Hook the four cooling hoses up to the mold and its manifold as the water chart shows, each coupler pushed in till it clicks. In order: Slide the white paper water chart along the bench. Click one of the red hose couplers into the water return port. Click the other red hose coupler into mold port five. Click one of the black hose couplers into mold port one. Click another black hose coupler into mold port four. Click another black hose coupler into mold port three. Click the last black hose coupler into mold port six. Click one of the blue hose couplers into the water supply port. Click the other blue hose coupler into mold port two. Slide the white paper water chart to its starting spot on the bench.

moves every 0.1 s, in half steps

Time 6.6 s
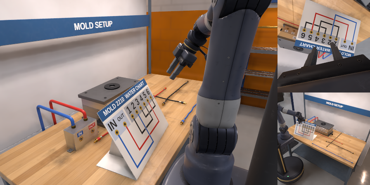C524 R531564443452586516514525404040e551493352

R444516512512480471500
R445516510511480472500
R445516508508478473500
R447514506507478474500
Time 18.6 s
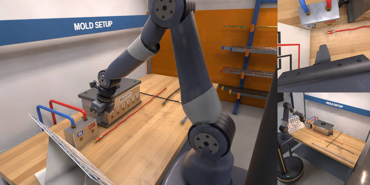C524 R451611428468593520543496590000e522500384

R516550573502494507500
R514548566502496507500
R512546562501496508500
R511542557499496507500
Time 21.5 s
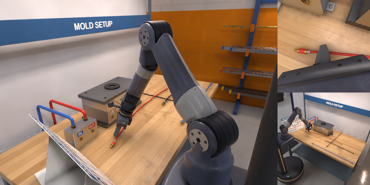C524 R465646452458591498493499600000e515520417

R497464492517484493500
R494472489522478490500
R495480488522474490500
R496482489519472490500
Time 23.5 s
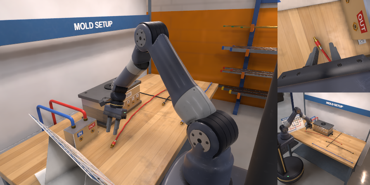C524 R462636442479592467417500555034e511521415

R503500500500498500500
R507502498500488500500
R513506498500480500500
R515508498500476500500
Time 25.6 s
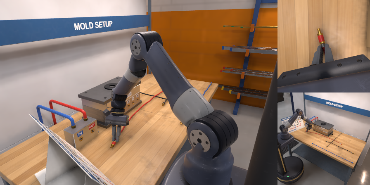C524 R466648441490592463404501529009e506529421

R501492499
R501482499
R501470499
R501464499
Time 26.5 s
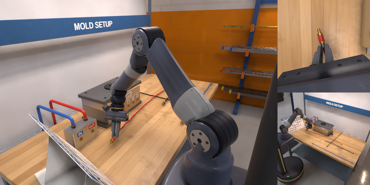C524 R466642441490592463404501529009e508525418

R497468500511522502500
R496464499516530500500
R494470498514532499500
R494474498514534499500
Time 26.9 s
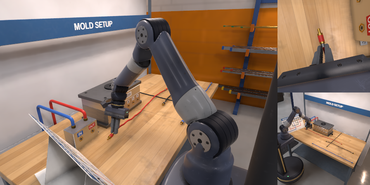C524 R465635441483595474412496547009e512517412

R494478498514534502500
R493482496514534502500
R491486495511536502500
R490492494509536502500
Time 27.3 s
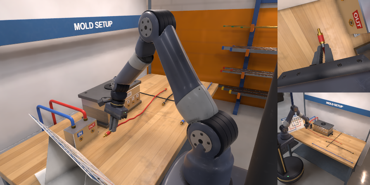C524 R463631440476597489427490568009e515511405

R493496493509536502500
R491498492509536502500
R490500491506536502500
R488502492503536503500
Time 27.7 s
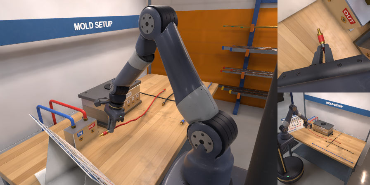C524 R461631439473596501448485584010e515509400

R490504494502536504500
R491504492502538507500
R491504492500536506500
R490502494499536504500
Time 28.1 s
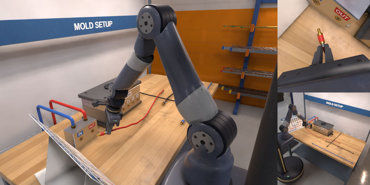C524 R459632437471595509471483594010e513509398

R490504494498536506500
R491502495498536509500
R493502496495536509500
R493500496495536509500
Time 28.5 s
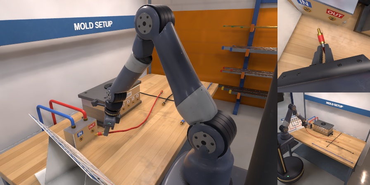C524 R456633436469594515498484599010e512509396

R493502496493536507500
R491502495493536507500
R490502496492534509500
R490504496492534509500
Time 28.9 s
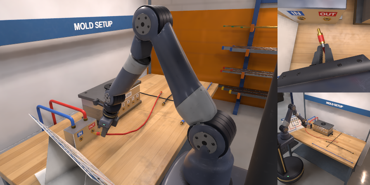C524 R453634435467593518528491596010e510509396

R491506498492534509500
R490508499492532509500
R490512499493526507500
R494508500496516504500
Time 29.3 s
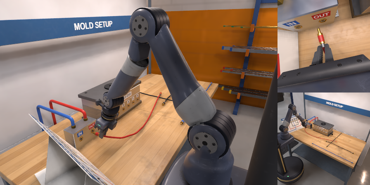C524 R451636435466592521549499587010e508511396

hold
hold
R499500510500502500500
R498502520
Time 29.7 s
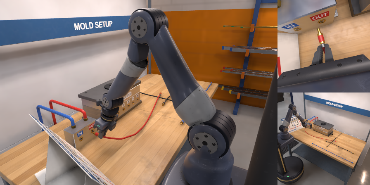C524 R450636436466592521552500585010e507511396

R499504523500502500500
R497502519
R497500513
R496498507
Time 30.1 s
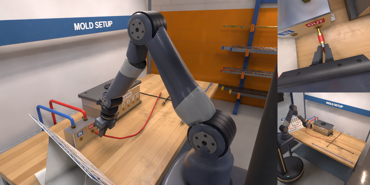C524 R450637440466592521553500585010e507513399

R495498506
R493498505
R493498505
R493498505
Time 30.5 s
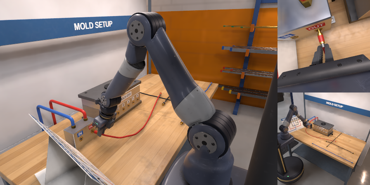C524 R448637441466592521553500585010e506514399

hold
hold
hold
R491498508502500504500
R485498511
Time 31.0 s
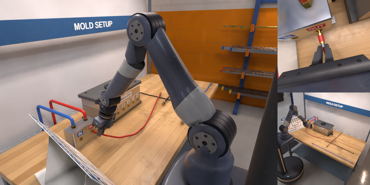C524 R448637441467592521553500585010e506514399

R481496513
R480494514504502504500
R478494516
R475494516505500507500
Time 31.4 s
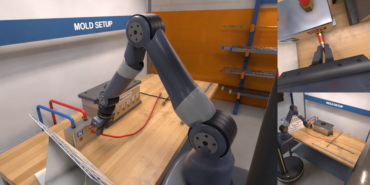C524 R446637442466592522553500585010e505515400

hold
R485494511
R491496508502500504500
R496496504500500503500
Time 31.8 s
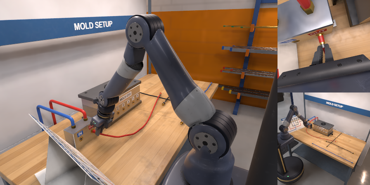C524 R445637443466592521553500585010e505515400

R501498501501502501500
R504498498
R504498498500500500500
hold
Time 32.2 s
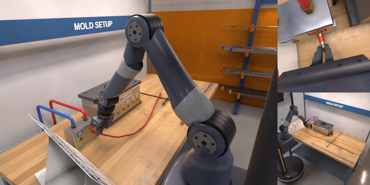C524 R445637443466591522553500585010e505515400

R504498498
hold
hold
hold
R503498500500500500524
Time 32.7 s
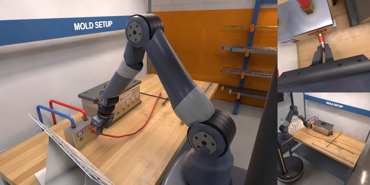C524 R445637443466592521553500585010e505515400

hold
hold
hold
hold
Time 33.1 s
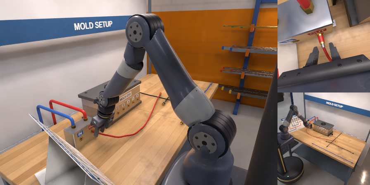C524 R446637443466592521553500585034e505515400

hold
R500498500
R500486500
R501472499
R501462499500500503500
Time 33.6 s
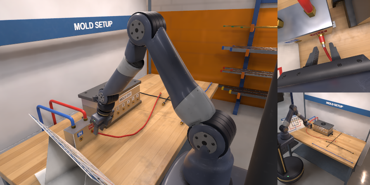C524 R445634443466592521553500585034e506513399

R503462500
R501468501501500501500
R500478500503500503500
R500488500
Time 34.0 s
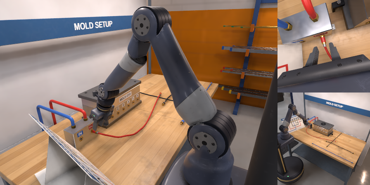C524 R445628443464591522553500585034e510510396

hold
hold
hold
B500499500
B500494500
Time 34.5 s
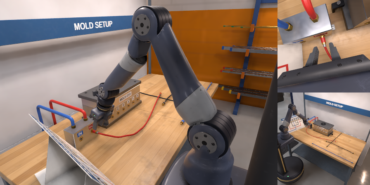C524 R445627443464591523553500585034e510510396

B500487500
B500479500
B500472500
B500466500
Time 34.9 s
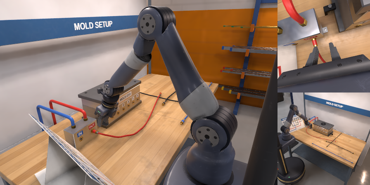C524 R450627451464591523553500585034e514510403

B500460500
B500454500
B500448500
B500444499
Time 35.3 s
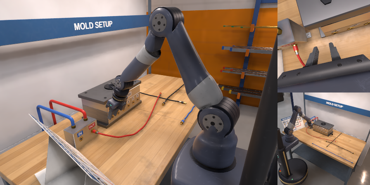C524 R461627469464591523553500585034e524510420

B500440499
B500435500
B500433500
B500430500
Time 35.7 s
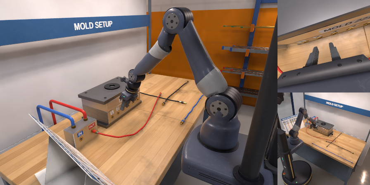C524 R474627490464591523553500585034e538510443

B500428500
B500428500
B499427499
B499427499
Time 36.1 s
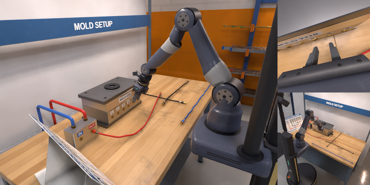C524 R492627521464591523553500585034e555510470

R503498500 B500428500
B500430500
B500433500
B500436500
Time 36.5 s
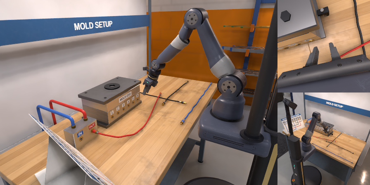C524 R506627544464591523553500585034e570509497

B500440500
B500444500
B500449500
B500454499
